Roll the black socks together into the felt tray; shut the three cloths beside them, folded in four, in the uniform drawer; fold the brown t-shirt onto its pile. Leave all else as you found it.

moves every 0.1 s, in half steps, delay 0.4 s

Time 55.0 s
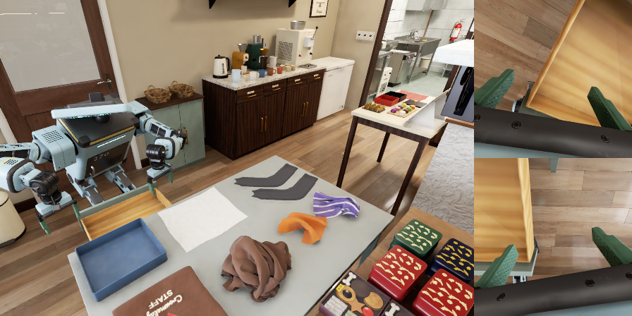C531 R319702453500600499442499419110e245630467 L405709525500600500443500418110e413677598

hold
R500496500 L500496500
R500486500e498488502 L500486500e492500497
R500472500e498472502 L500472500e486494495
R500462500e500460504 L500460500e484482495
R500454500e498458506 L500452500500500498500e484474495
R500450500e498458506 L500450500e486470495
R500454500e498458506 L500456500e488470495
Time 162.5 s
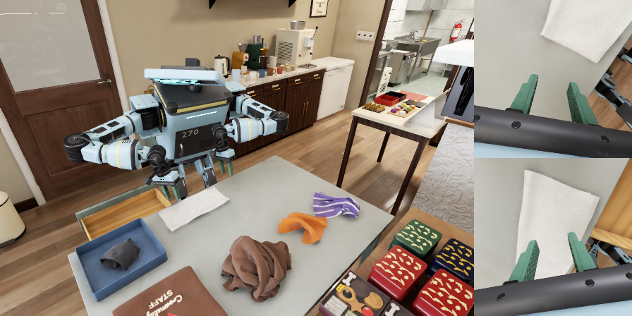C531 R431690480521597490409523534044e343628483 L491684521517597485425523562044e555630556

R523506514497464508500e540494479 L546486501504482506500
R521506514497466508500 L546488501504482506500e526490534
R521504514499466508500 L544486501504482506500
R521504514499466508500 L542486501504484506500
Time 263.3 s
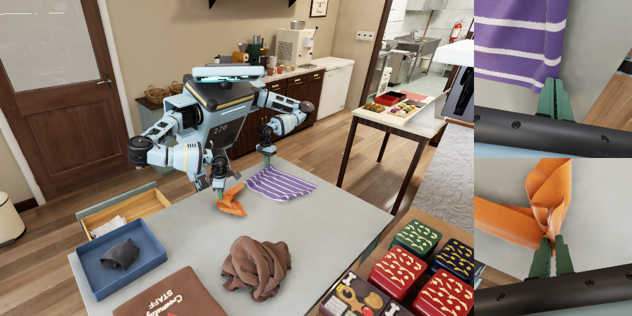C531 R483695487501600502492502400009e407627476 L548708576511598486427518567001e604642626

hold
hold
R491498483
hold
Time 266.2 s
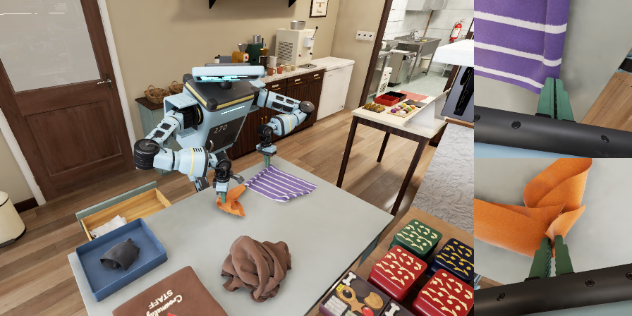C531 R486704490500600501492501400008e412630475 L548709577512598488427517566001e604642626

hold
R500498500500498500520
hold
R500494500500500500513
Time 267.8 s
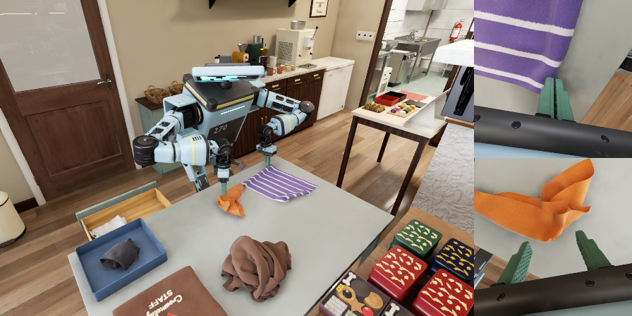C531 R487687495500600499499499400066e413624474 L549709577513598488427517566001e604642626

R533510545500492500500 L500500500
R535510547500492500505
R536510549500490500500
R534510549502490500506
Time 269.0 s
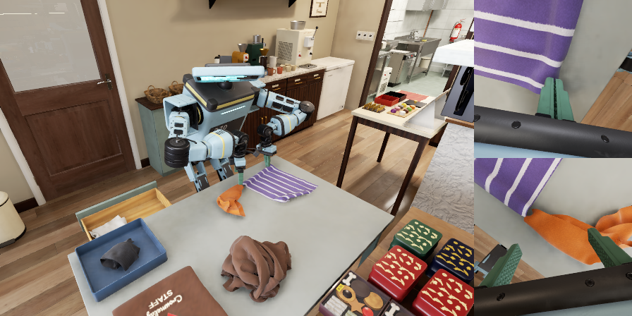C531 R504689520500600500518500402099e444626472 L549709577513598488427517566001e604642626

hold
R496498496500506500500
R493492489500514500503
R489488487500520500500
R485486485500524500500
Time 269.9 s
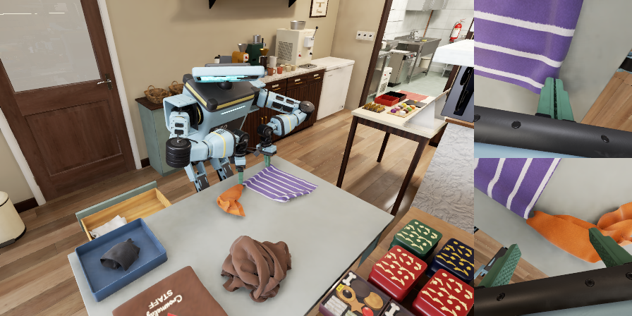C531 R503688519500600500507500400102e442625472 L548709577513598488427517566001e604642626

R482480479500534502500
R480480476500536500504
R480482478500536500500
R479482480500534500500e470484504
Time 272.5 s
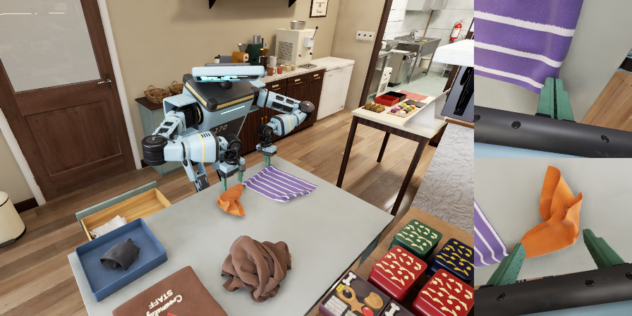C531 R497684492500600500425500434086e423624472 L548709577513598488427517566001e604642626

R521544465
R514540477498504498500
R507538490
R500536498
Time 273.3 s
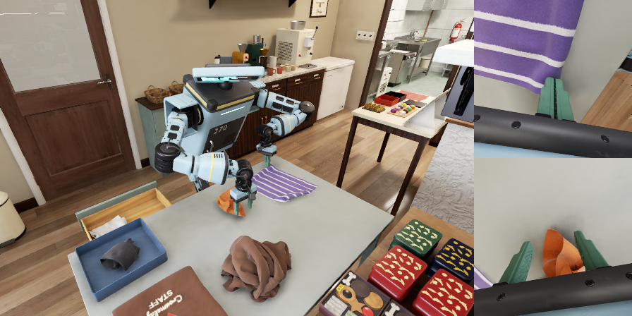C531 R508703473500600500419500442062e433632472 L549709577513598488427517566001e604643626

hold
R500502500
hold
hold
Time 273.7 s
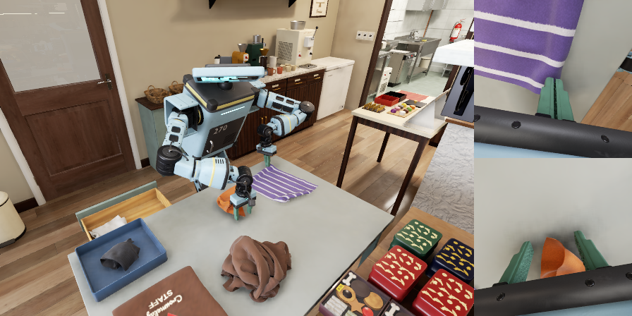C531 R508711473500600500419500442062e434635472 L548709577513598488427517566001e604643626

R500502500500500500491
hold
R502502500
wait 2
R502502498500500498491
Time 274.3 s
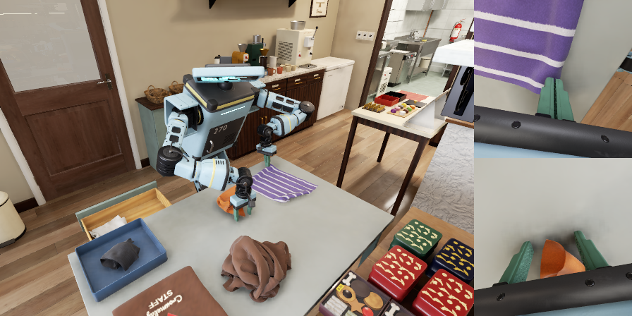C531 R508712473500600500419499442059e434636472 L548709577513598488427517566001e604643626

Re502494500
hold
hold
hold
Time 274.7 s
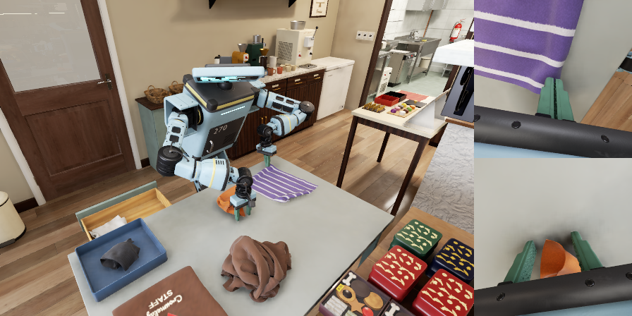C531 R508712473500600500419499442047e434636472 L548709577513598488427517566001e604643626

R500502500502500500491
R502500498
hold
hold
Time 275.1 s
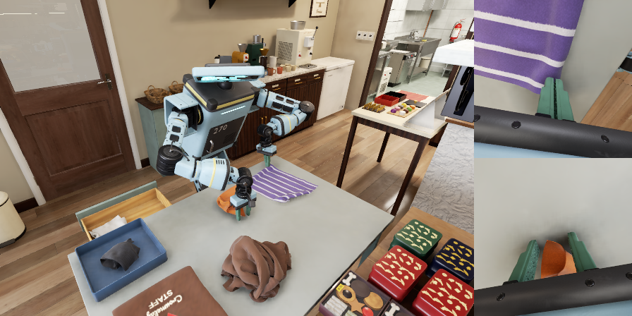C531 R509712473500600499419500442044e435635472 L548709577513598488427517566001e604642626

hold
R500500500500500500491
hold
R500500498
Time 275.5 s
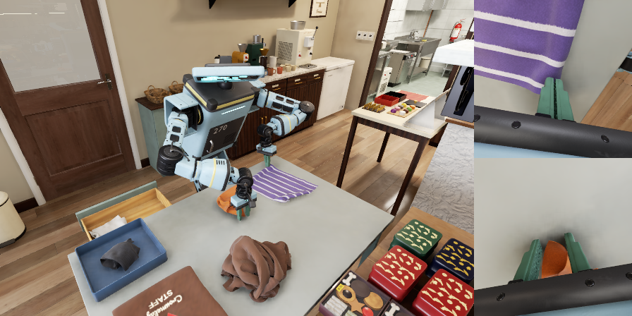C531 R509712473500600500419500442035e435635472 L549709577513598488427517566001e604642626

hold
R500500500500500500492
R500500500
hold
R502500498
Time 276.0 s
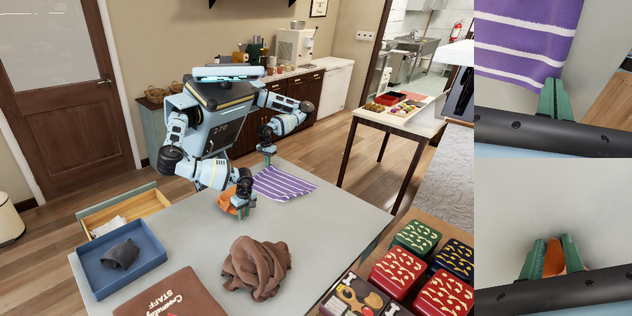C531 R509712473500600500419500442026e435635472 L548709577513598488427517566001e604642626

hold
R500500500
hold
hold
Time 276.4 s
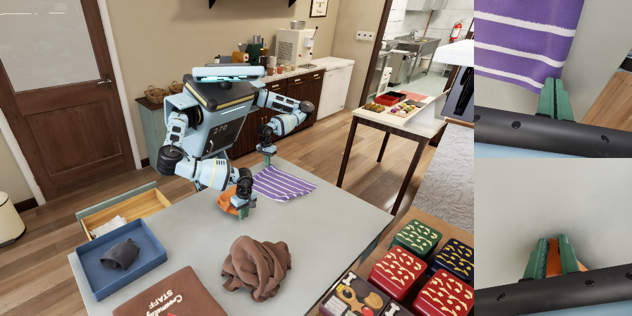C531 R509712473500600500419500442018e435635472 L548709577513598488427517566001e604642626

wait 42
R500500500500500500491
hold
hold
hold
R502500498500500500495
hold
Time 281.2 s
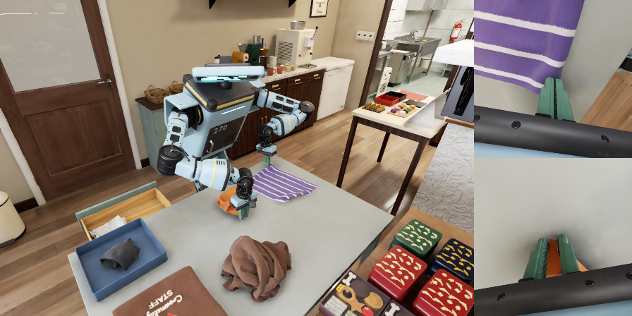C531 R509712472500600500419500442011e435635472 L548709577513598488427517566001e604642626

hold
hold
hold
hold
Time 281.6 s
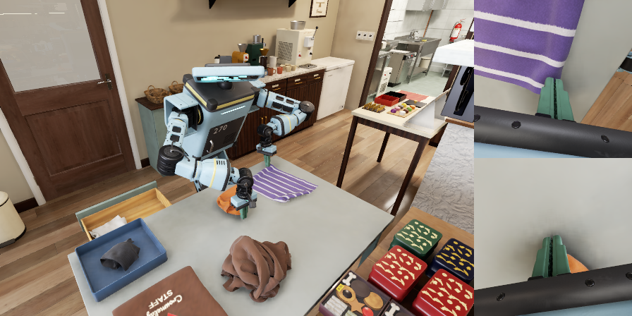C531 R509712472500600500419500442002e435635472 L548709577513598488427517566001e604642626

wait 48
R498480502500502500500
R496460506500506500500
R493444510500510500500
R493434512500510500500
R493424514500512500500
R493416514500512500500e486460497
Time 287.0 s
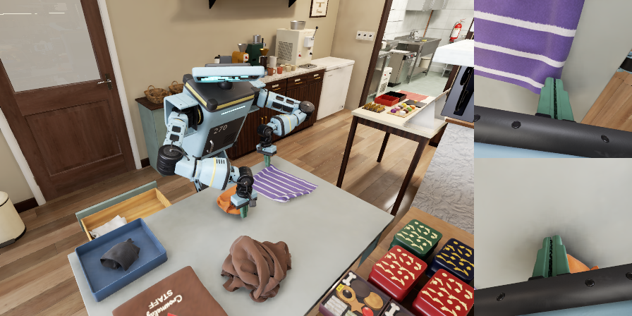C531 R509707473500600500417500444002e434633472 L549709577513598488427517566001e604642626

R491414513500514502500e488458499
R491414513500516502500e490464501
R493416514502514500500e492466501
R491424513502514500500e492468501
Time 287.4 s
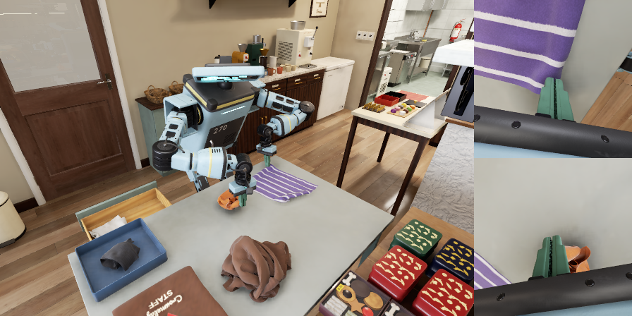C531 R507693475501600500413500450002e431629472 L548709577513598488427517566001e604642626

R493430512500516500500
R493442510500516502500
R495460508500514502500
R498474504500512500500
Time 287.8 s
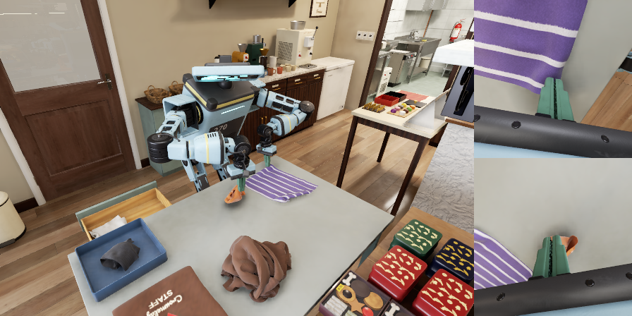C531 R505672479501600500408501462002e428619472 L548709577513598488427517566001e604642626

R498494498500512500500
R499508492502514500500
R499522486502514500500
R498532480500514500500
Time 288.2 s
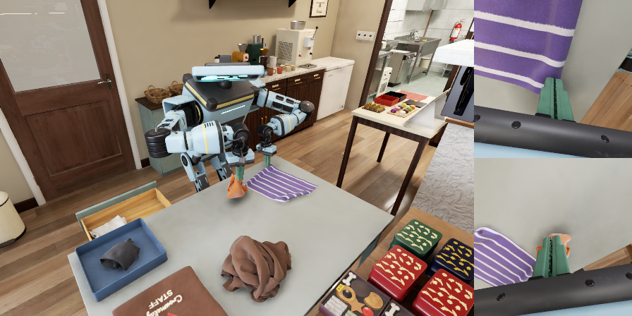C531 R504663481500600500404500472002e428615472 L549709577513598488427517566001e604642626

R496542476500514500500
R494550471500514500500
R494554467498514500500
R495556465498514500500
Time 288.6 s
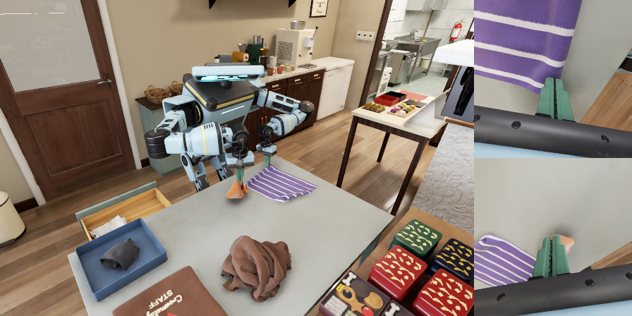C531 R504667478500600500402500482002e427617472 L548709577513598488427517566001e604642626

R495558464500512500500e496516500
R495560464500512500500
R495556465500512500500
R494554467500512500500
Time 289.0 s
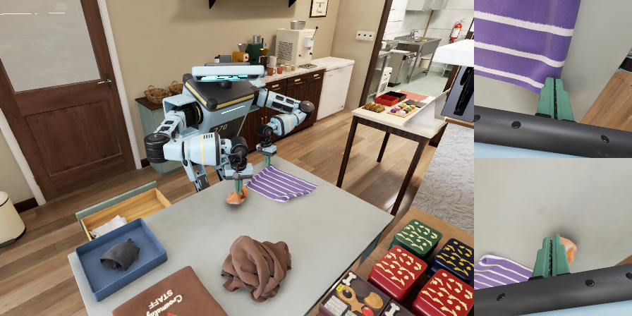C531 R503678471500600500400500493002e425622472 L548709577513598488427517566001e604642626

R494550471500510500500
R496544474498508500500
R498534478498506500500
R497526486500506500500
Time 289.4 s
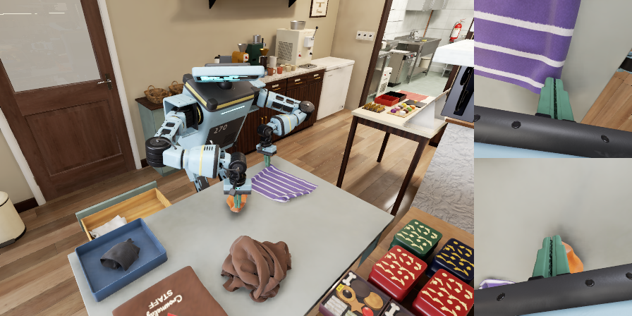C531 R501690464500600500400500501002e425625472 L548709577513598488427518566001e604642626

R499514492
hold
hold
hold
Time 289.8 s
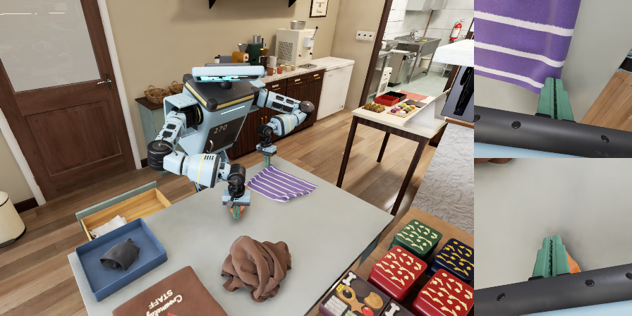C531 R501699458500600500400500507002e426630472 L549709577513598488427517566001e604642626

hold
L500498500500500500514
L500498500500500500526
L500496500
L500492500500500500514
L502484498
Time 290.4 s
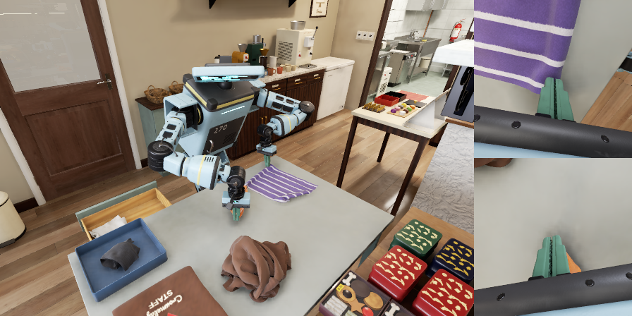C531 R501700458500600500400500508002e426630472 L548709577513598488427517566001e604642626

L502474496
L504462496
L504454494500500500504
L507452492
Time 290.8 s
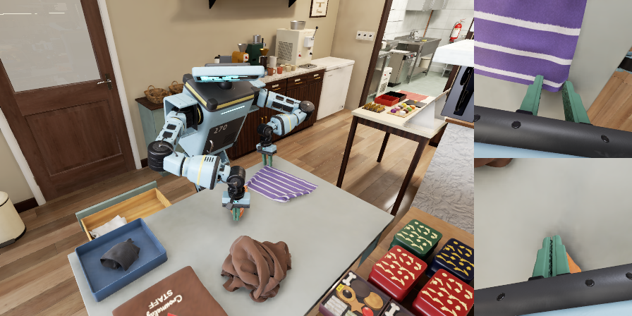C531 R501700458500600500400500508002e426630472 L549707577513598488427517566029e605641626

L507454490500500500508
L503460486
L498466480502498500509
L488470469502496502500
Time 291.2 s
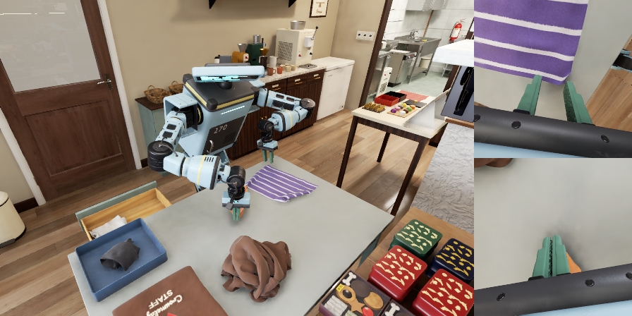C531 R501700458500600500400500508002e426630472 L549698575513598488427518566033e606635625

L481470458502496504508
L474470452504494504500e483478439
Re498496500 L468470443504492504509
R500500500 L461470437504492504500
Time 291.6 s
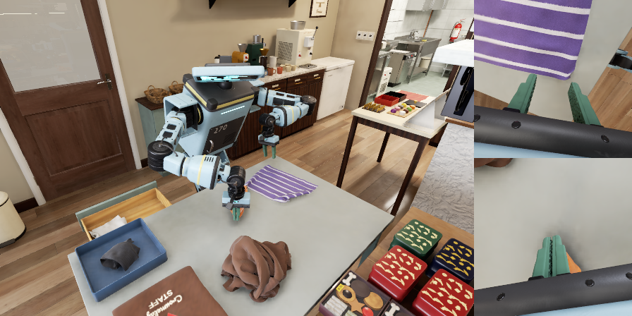C531 R501700458500600500400500508002e426630472 L550691573513599489427517566050e606632623

L457470433504492504508
L455474430504492506500
L453474426504490506509
L453476428504490504500
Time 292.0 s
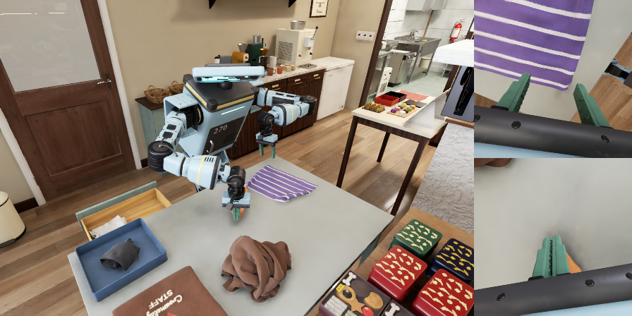C531 R500700458500600500400500508002e426630472 L544684562510599491423513563067e602627611

L453476428504492504508
L455480432502492506500
L458482439502492506509
L464484445502492504500
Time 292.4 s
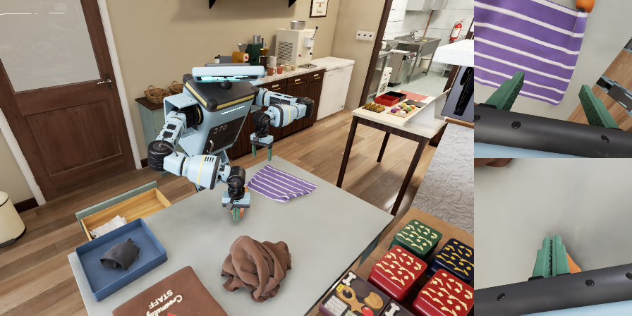C531 R501700458500600500400500508002e427630472 L533677545506600496418507557084e590625591

L468484449502494504509e461486465
L473486460502496504500
L480490470502496502500
L491494483
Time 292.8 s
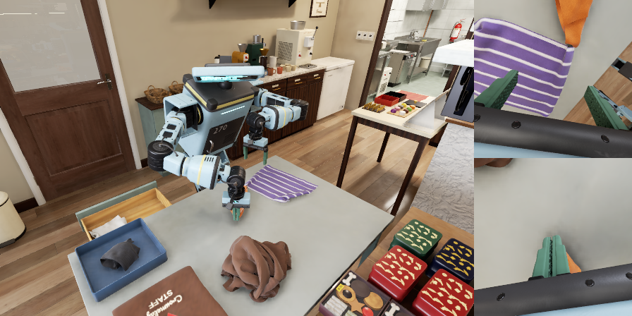C531 R501700458500600500400500508002e426630472 L524673532503600498415503552101e582624582

hold
L500500500
hold
L500502500500500500488
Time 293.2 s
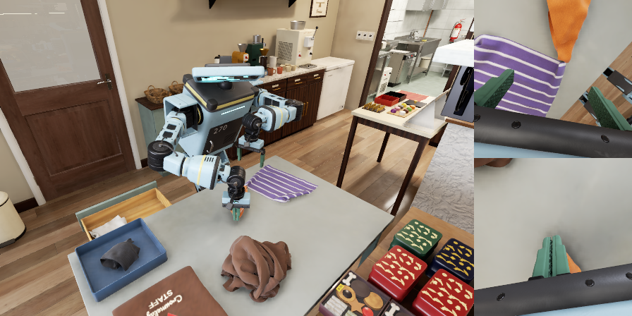C531 R501700458500600500400500508002e426630472 L518670523500600501413500549110e574622575

L496512496500496500500
L493526489500492500476
L489538485500488500500
L487544483500484500488
L485550481498482500500
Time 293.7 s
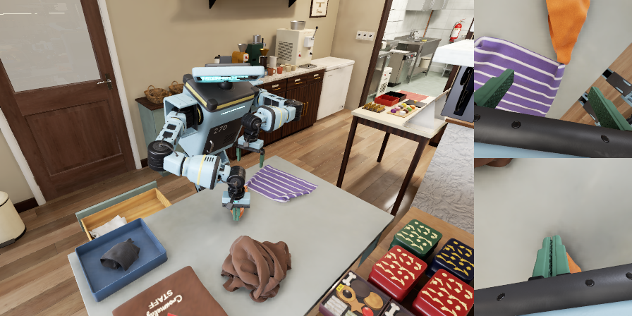C531 R501700458500600500400500508002e426630472 L518670522500600500413500548103e573622574

L483554481498482500489
L483556481500480500500
L485556481500482500488
L485556483500484500500e479524492
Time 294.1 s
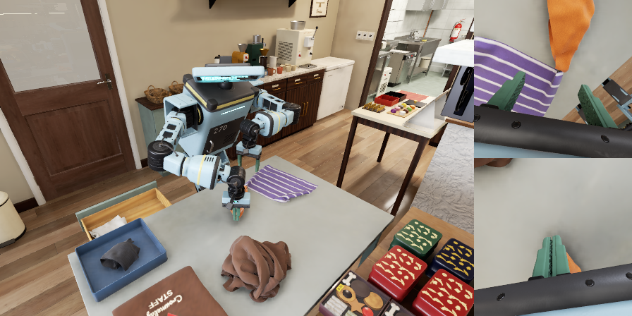C531 R501700458500600500400500508002e426630472 L515679518500600500408500539074e570628572

L487550485500486500488
L491544487498490500500
L494540494498494500500
L498534498
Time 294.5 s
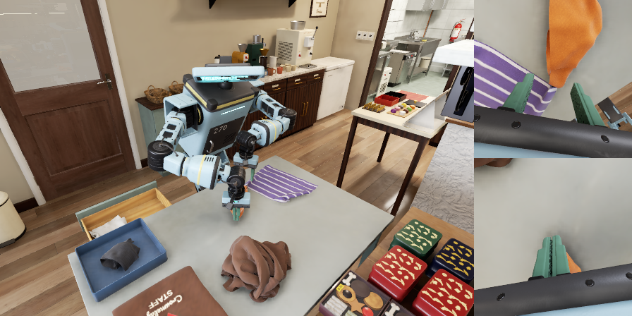C531 R501700458500600500400500508002e426630472 L512691514500600500403500526050e564634569

L500530500
L500526500500500500500
L500524500
L500520500
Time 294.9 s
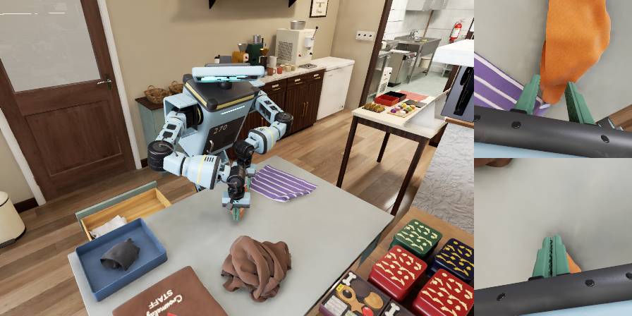C531 R501700458500600500400500508002e426630472 L510701512500600500402500519038e561639569

L500514500
L500508500
hold
hold
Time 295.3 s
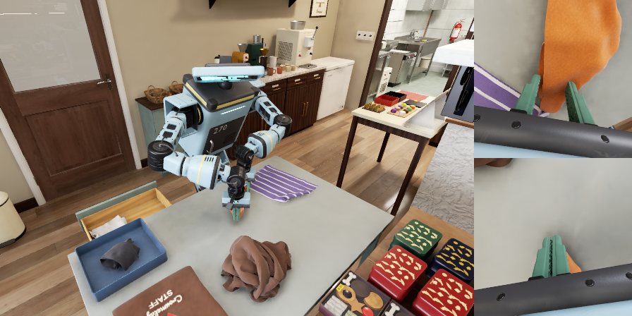C531 R501700458500600500400500508002e426630472 L510706512500600500402500519038e561641569

L502500500500500500495
L504500498500500500490
L506500498
L506500498500500500494
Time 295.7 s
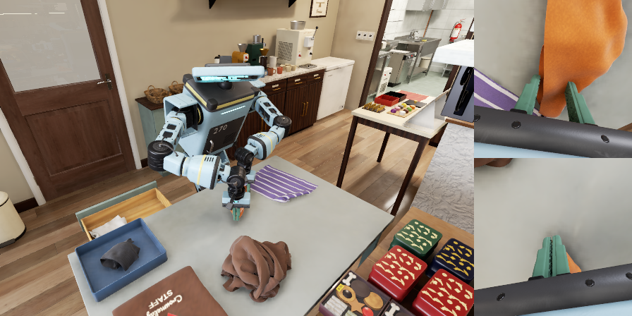C531 R501700458500600500400500508002e426630472 L510708512500600500402500519038e560643569

L506500498
L506500498500500500495
L506500498
L508500499500500500494
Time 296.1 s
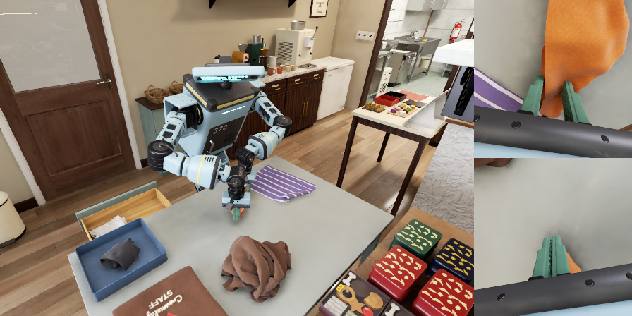C531 R501700458500600500400500508002e426630472 L511708512500600500402500519022e561643570

L508500499
L506500498500500500497
L504500498
L506500498500500500495
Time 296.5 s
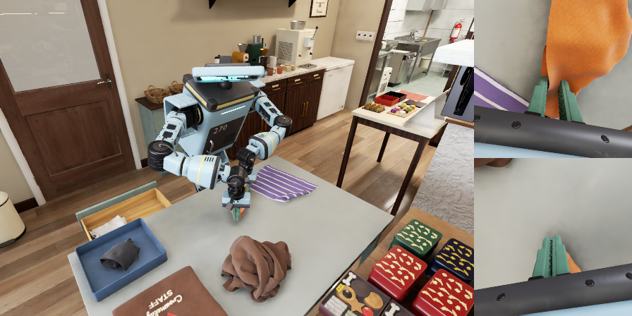C531 R501700458500600500400500508002e426630472 L513708511500600500402500519011e561643570

L506500500
L506500500
hold
hold
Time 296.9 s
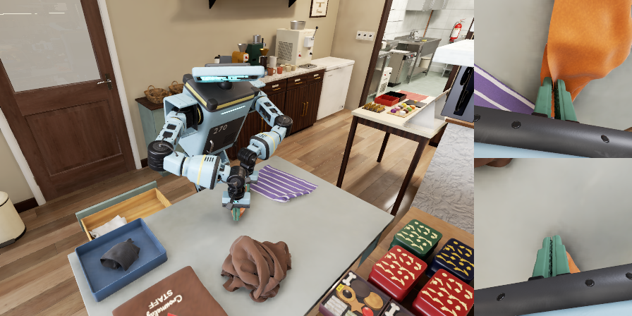C531 R501700458500600500400500508002e426630472 L514708511500600500402500519002e562642570

hold
R496492504500504500500 L500488500
R494484506500506500500 L500474502500504500500
R489476507500510500500 L502464504500506500500e510474499
R487472509500512500500 L502458506500506500500
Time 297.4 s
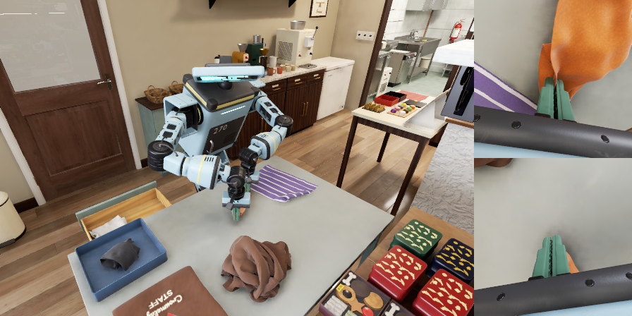C531 R501700458500600500400500508002e426630472 L515708511500600500402500519002e563642570

R485468511500512500500 L502452506500508500500
R485468513500512500500 L502452506500508500500
R485468513500514500500 L502454506502508500500
R485468515500514500500 L502456506502510500500
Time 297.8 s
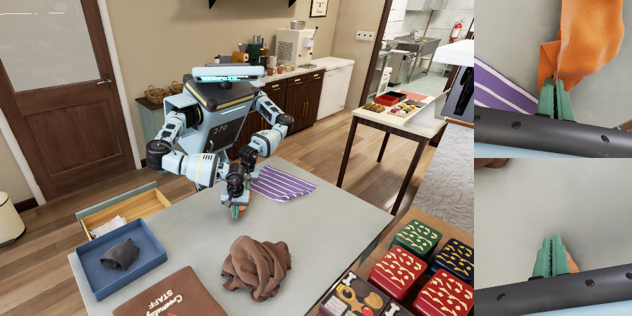C531 R499696459500600500401500513002e423628472 L515702512500600500402500522002e565638570

R483470515500512500500 L502460506500512500500
R483470517502512500500 L499462508500512500500
R481468519502512500500e480482504 L499464508500512500500
R478468520500514502500 L499464508500514500500
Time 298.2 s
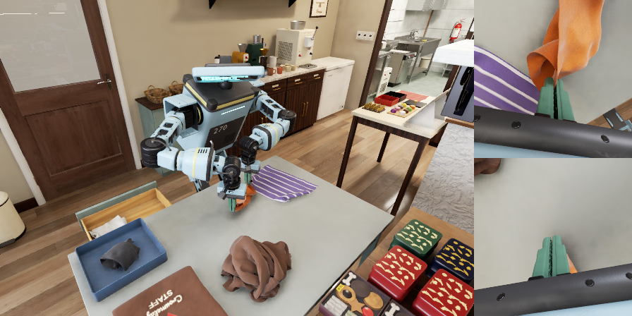C531 R496689462500600500403500523002e419625473 L515692513500600500404500528002e567633571

R478468522500514502500 L497464510500516500500
R478470524500514500500 L497464510500518500500e506476502
R478470522500512500500 L497466510502518500500e504474502
R478472522500512500500 L497468510502516500500
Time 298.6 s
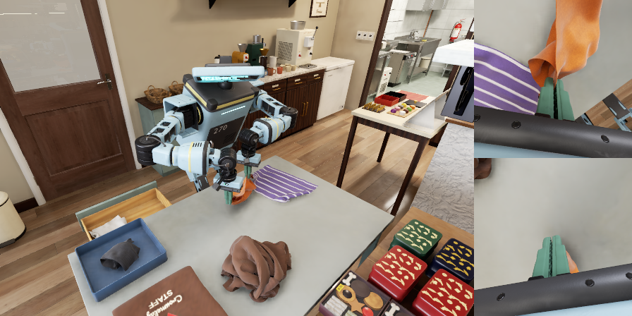C531 R492683465500600500405500531002e415623473 L515684515500600500407500536002e568630571

R480474521502512500500 L497472508500514500500
R483478517502510500500 L497476508500514500500
R487482513500508500500 L498480506500512500500
R489486511500506502500 L498484504500508500500
